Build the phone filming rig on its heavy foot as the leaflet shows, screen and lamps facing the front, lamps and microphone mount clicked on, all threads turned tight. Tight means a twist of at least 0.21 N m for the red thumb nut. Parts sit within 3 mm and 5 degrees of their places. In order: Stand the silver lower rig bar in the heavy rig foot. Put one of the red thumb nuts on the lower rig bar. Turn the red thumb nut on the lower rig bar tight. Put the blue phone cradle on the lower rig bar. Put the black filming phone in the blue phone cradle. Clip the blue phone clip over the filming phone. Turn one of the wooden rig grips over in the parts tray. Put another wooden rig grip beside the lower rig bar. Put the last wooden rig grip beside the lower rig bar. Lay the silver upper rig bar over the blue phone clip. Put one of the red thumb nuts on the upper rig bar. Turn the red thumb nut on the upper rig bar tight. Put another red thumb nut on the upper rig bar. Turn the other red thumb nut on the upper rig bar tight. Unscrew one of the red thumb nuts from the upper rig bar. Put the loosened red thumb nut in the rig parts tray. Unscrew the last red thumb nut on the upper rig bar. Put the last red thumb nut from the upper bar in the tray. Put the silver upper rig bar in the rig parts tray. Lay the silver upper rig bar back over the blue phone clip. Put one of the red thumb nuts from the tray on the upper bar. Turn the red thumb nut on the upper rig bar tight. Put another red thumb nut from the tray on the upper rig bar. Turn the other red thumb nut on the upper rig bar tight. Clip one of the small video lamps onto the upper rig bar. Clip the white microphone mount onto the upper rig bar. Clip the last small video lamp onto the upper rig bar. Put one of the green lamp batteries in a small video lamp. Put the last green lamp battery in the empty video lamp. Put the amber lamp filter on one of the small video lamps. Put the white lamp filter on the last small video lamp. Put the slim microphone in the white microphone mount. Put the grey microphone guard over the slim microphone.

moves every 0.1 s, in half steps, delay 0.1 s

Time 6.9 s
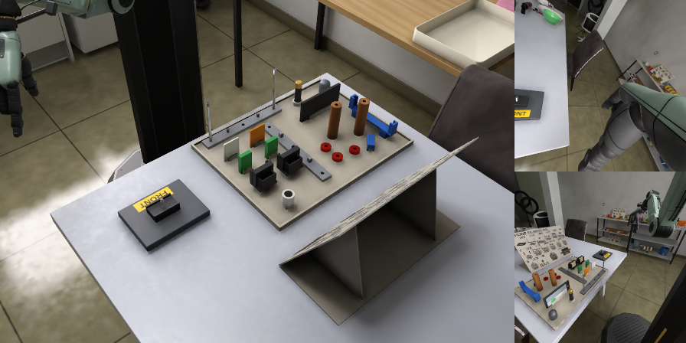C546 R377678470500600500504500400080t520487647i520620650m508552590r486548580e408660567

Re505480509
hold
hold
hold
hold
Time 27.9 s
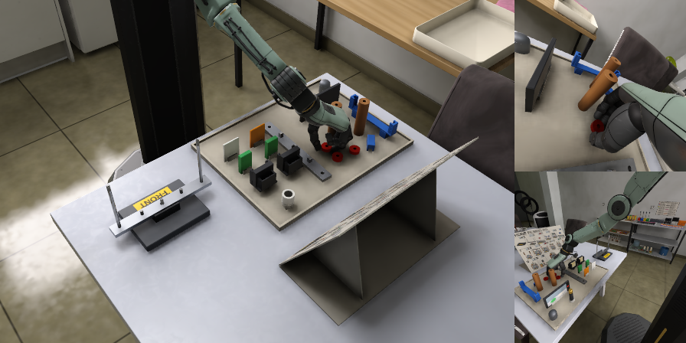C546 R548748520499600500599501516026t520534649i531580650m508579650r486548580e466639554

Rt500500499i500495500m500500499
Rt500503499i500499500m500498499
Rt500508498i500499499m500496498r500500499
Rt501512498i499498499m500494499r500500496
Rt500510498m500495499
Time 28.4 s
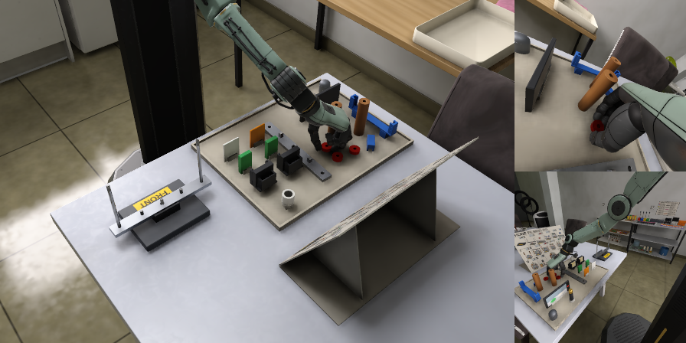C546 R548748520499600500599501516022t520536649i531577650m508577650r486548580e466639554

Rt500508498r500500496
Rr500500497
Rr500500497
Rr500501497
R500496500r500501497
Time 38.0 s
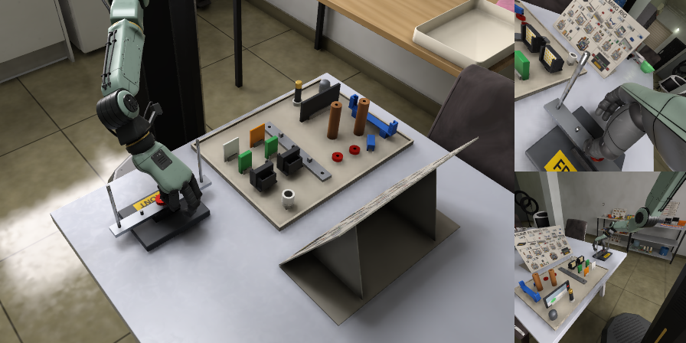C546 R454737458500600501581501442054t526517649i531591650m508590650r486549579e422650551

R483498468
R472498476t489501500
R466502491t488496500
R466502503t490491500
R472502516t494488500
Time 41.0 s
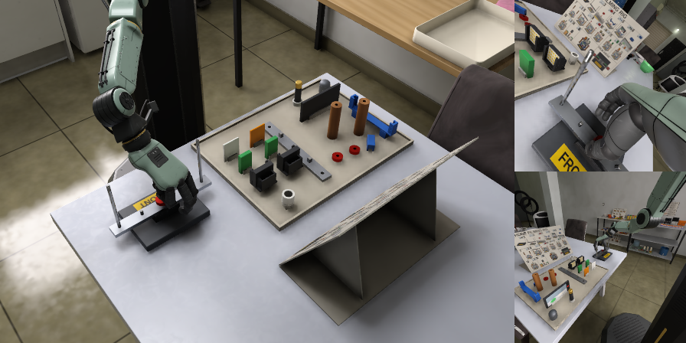C546 R452737460500600501581501442056t521515649i531591650m508591650r486549579e422651554

R507498469t497509499
R497498464t494508499
R483498468t491506499
R472498474t488502500
R466498489t488497500
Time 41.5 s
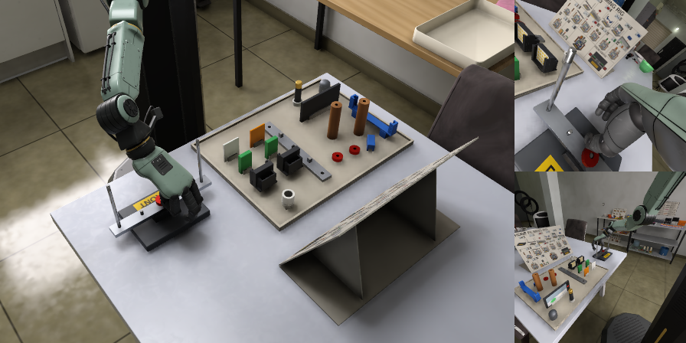C546 R454737453500600501581500441043t526528648i531591650m508591650r486549579e422648546

R466500503t491492501
R470502517t495490501
R480502525t499489501
R494500527t502493501
R501502530t504495501
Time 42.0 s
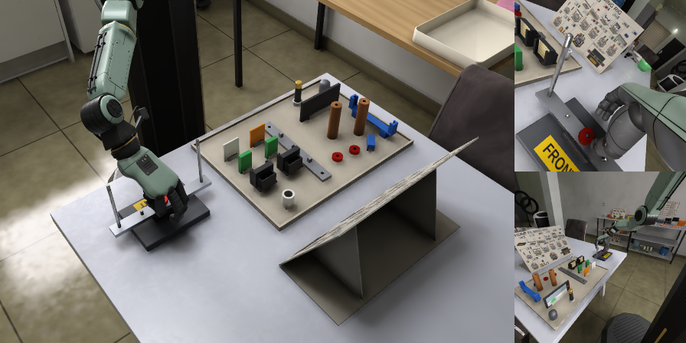C546 R446736454500600500581500442049t512523648i531591650m508591650r486549579e420649548

R490500526t505498501
R479500521t505501500
R482500513t503503500
Rt502503500
hold
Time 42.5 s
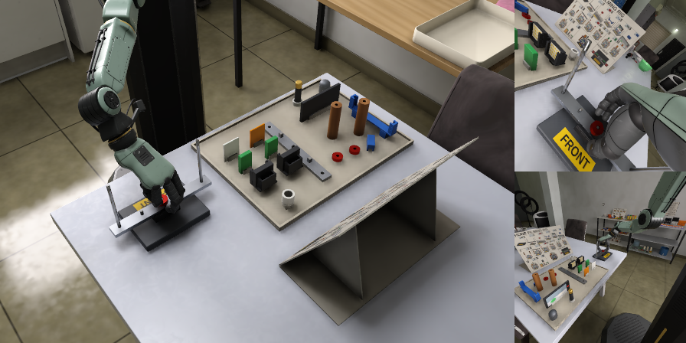C546 R444736461500600500581500442053t518519649i531591650m508591650r486549579e419652555

Rt501502500
R504500497
R515500490
R526500484
R529500494
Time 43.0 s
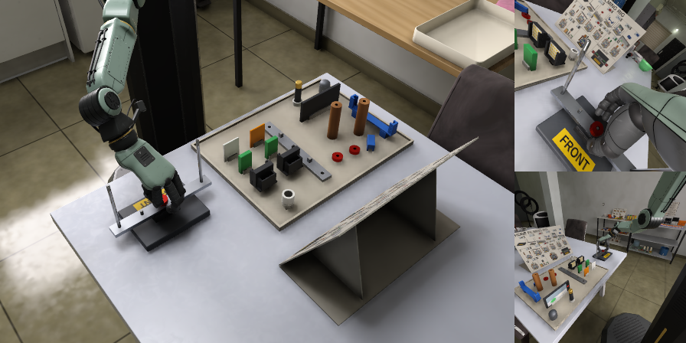C546 R445737460500600500581500442050t520522649i531591650m508591650r486549579e419651554

R527500506
R531500505
R532500495t501508499
R526498482t501510499
R518498471t499511499
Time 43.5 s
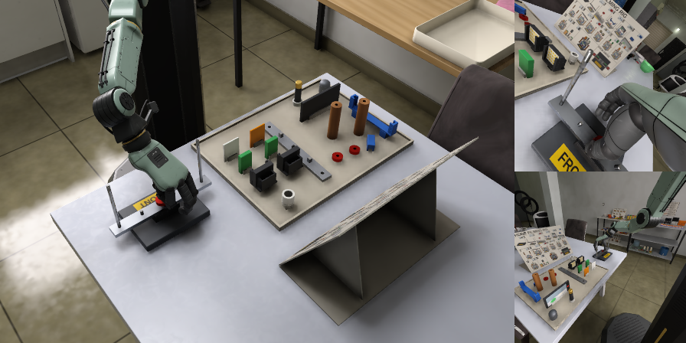C546 R452737460500600501581501442057t521515649i531591650m508591650r486549579e422651553

R507498467t496510499
R493498465t493508499
R479498471t490504499
R471498480t490499500
R469500497t494495500
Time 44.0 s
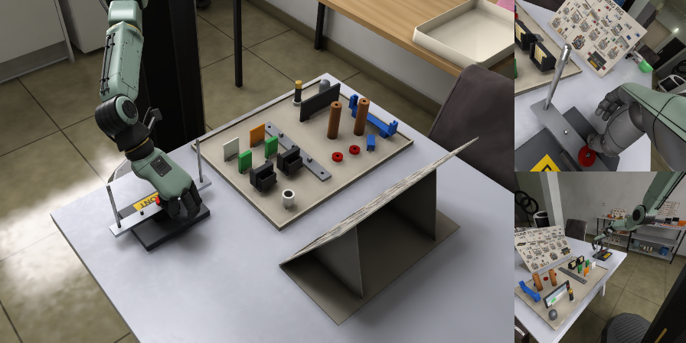C546 R453737452500600501581500442042t521530648i531591650m508591650r486549579e422647545

R471500508t497494501
R479500519t502494501
R488500526t504494501
R497502531500500500500t506494501
R509502531t508495501
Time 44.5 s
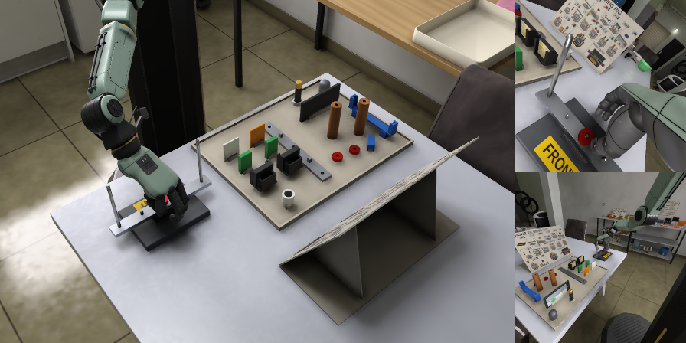C546 R447736454500600500581500442047t513524648i531591650m508591650r486549579e420649548

R520502527t509498501
R529502516t509501500
R533502503t507505500
R531500489t504506500
R523498476t500507500
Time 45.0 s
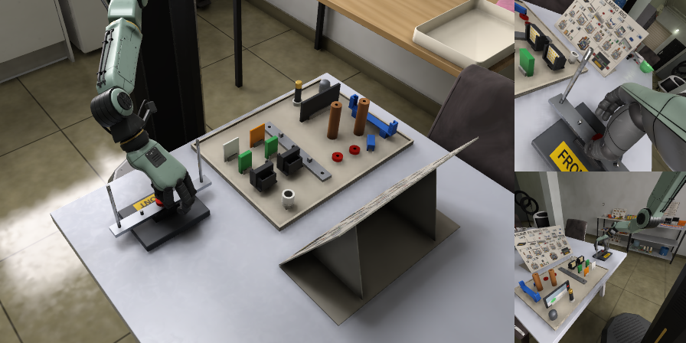C546 R451737460500600500581500442056t523516649i531591650m508591650r486549579e421651554

R512498472t497506499
R499498470t495506499
R489498469t492504499
R478498475t490501500
R471500484t490497500
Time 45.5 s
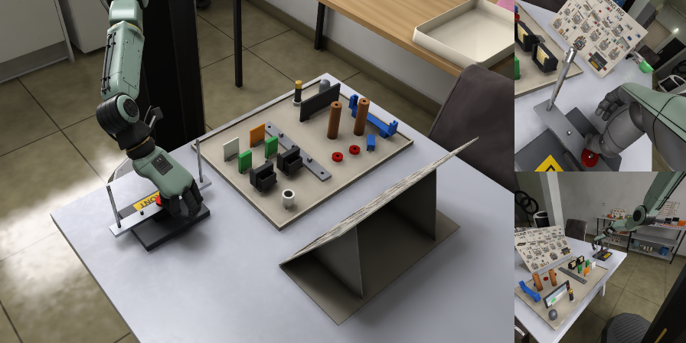C546 R454737453500600500581500441045t526527648i531591650m508591650r486549579e422648546

R477500481t492494501
R483500478t494491501
R476500491t500495501
R465502511t503498500
R468500531
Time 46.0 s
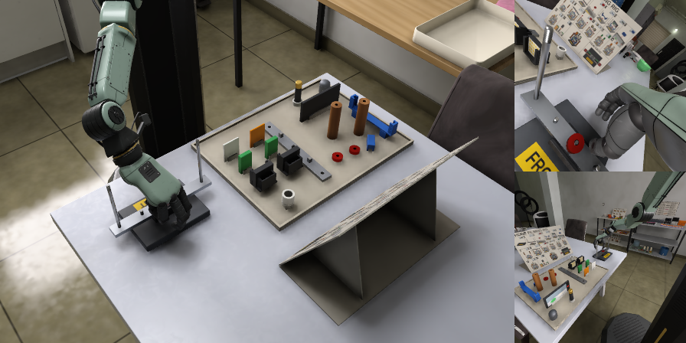C546 R448737448500600500581500442050t516522649i531591650m508591650r486549579e420645541

R476498542t502500500
R491500548
R503500546
R506502527
R503502508
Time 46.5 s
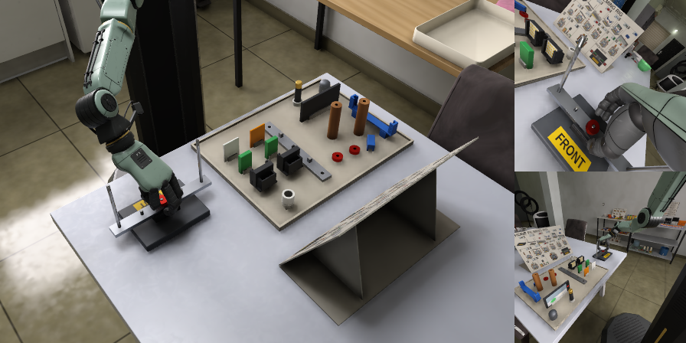C546 R443736459500600500581500442050t519521649i531591650m508591650r486549579e419651554

hold
R500500500
R500500500500494500500t500502500i500498500m500498500
R500500502500470500500t500505500i500495500m500495500
R500500500500446500500
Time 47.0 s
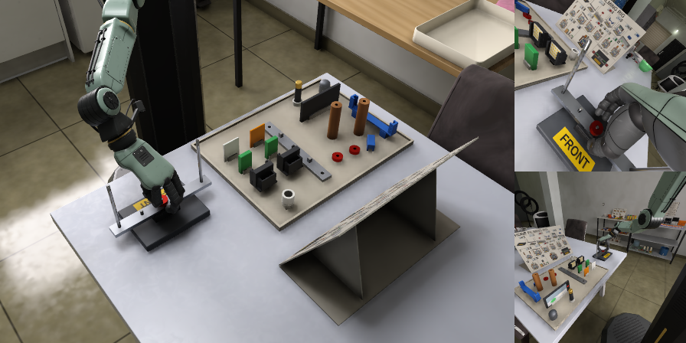C546 R444737460500600500582500443049t519522649i531590650m508590650r486549579e419651555

R499500496500438500500t500505500i500495500m500496500
R500500498502440500500t500502500i500499500m500499500
R500498500502458500500t500499500
Rt500499500i500500501
Rt500504500i500498500m500498500
